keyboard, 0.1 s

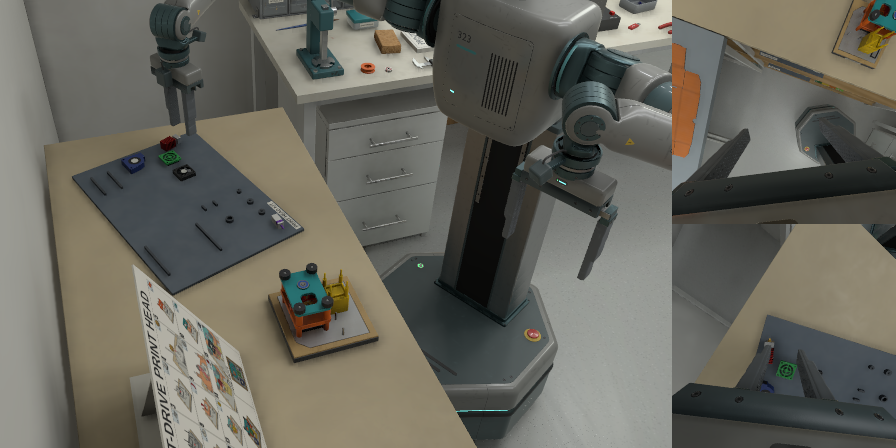R -322 967 1448, 1 100 0, 75 -1 -67, 48. L 374 792 860, 0 100 0, -74 0 67, 128. Base. Camera 1043, 3 66 75, 100 -4 0

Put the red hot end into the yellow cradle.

R> a2 f3 w5
